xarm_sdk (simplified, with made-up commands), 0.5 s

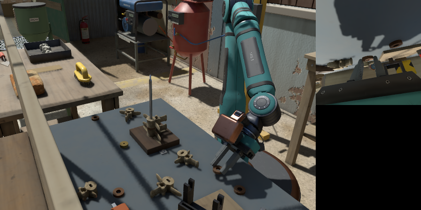R 364 306 36, 76 13 -63, -16 99 1, 29. Camera 794 828 579, -36 -81 -46, -91 40 0
arm.set_servo_cartesian([364.4, 305.6, 36.0, 179.4, 50.7, -171.2])
arm.set_gripper_position(224)

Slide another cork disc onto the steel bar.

arm.set_servo_cartesian([387.4, 247.4, 141.5, 179.6, 51.2, -163.1])
arm.set_gripper_position(194)
